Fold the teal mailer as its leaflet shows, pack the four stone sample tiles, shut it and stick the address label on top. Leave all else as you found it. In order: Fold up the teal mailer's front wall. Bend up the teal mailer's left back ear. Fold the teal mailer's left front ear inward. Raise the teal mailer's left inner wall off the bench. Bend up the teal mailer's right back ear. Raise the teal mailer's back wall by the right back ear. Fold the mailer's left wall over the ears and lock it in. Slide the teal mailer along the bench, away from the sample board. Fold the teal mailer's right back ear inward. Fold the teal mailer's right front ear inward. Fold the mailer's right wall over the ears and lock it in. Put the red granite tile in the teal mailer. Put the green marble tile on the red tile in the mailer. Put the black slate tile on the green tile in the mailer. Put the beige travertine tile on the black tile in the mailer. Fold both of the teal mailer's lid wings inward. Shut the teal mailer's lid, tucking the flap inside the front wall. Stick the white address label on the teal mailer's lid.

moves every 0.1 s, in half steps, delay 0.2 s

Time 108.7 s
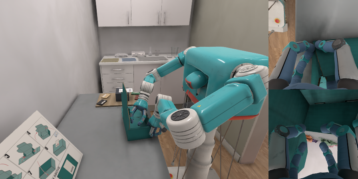C524 R502616409467563430570466437042t500472623i527500623m500527623r473500623e539585516 L525634411479598502447490416007t500514620i505500618m500493619r489500619e538566338

Lt500487492i485500489m500516488r516502490
Lt500489493i488500491m500513490r513502492
R500500500t500505500i496500500m500496500r504500500e498510500 Lr513503492
R496510498500502500500m500495500r505500500e498512496 Lr513503493
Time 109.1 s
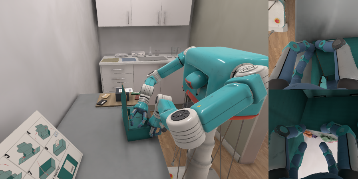C524 R502616408467561428571465438042t500472623i527500623m500527623r473500623e539586515 L525634411479598502447490416008t500514620i505500618m500493619r489500619e538566338

R490520496i496500500e502510492 Lt500488493i486500490m500515490r514503492
R488522496500502500500t500505498i493500498m500492498r507500498 Lt500486491i483500487m500518487r517503489
R490522496500502500500t500510496i486500495m500486494r514500494 Lt500483489i481500484m500520484r520503486
R494518496t500499500i499500501m500500501r500500501 L498498500500502496500t500482488i480500483m500522483r521503485
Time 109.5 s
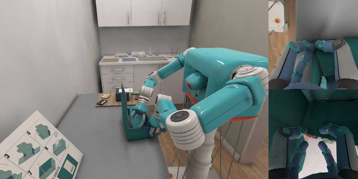C524 R500620407467561429570465437031t500478623i523500622m500522623r478500623e539588514 L525634411479598502447490416008t500514620i505500618m500493618r489500619e537567338

R498514496t500497501i503500502m500503501r496500501 L496498500502502490500r521503485
R498514498500502500500t500495502i506500503m500504502r493500503 L494496500504502484500m500521483r521503485
R500512498i506500503r494500502 L490496500504502482500r521503485
R500512498i506500502 L490498498502502484500r521503486
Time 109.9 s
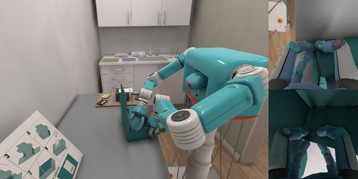C524 R499623406466561428570465437032t500478623i519500622m500523624r479500622e540589513 L524634411486599504446496416006t500513620i505500618m500494618r489500619e538566337

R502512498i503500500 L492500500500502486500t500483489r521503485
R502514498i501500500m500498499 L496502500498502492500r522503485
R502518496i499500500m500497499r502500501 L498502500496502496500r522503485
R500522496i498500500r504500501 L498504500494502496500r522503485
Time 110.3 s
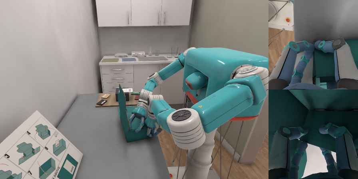C524 R499624406465560428569465437034t500478623i524500624m500525624r473500623e541590513 L523634411495600505445501416006t500513619i505500618m500494618r489500619e537566338

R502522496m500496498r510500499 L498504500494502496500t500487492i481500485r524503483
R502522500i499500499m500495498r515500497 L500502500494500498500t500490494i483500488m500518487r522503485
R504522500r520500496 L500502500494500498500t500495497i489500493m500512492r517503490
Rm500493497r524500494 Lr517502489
